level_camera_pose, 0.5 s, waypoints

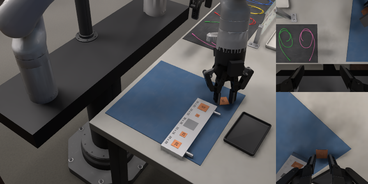R 242 578 601, 3 97 -26, 99 0 10, 33. L 202 459 869, 0 100 0, -58 0 -82, 85. Camera 604, 0 69 73, 100 0 0
R560644400503597474599500510033 L551615467500600500442500418085

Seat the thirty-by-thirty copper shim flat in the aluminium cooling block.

R560640400502597474600500508027
